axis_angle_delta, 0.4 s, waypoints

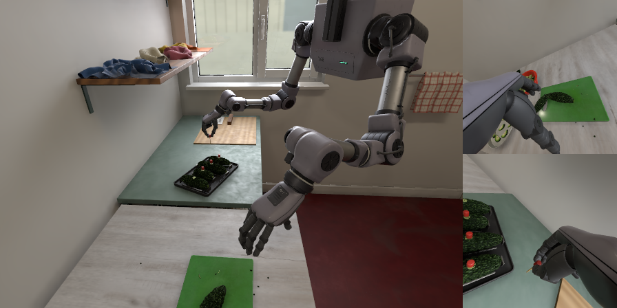R 483 -400 141, 4 -1 -100, 97 -24 4, 3, tips 15 38 124, 21 58 125, 5 54 125, -12 43 56, -28 40 51. L 592 425 239, 0 0 -100, -100 0 0, 96, tips 15 12 123, 26 -105 124, 5 -106 125, -16 -106 122, -40 -102 103. Base. Camera 811 782 674, -31 -82 -47, -93 37 -3

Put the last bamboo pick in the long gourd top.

right position: 8.2 12.5 -0.1; rotation: -0.01 -0.04 1.00 16.6; gripper: 0.0; thumb: 0.1 1.0 -0.3; index: -0.1 -0.6 -0.2; middle: 0.0 -0.4 -0.2; ring: 0.0 0.0 0.0; little: 0.0 0.0 0.0
left position: 0.0 0.0 0.0; rotation: -0.93 0.33 -0.17 0.1
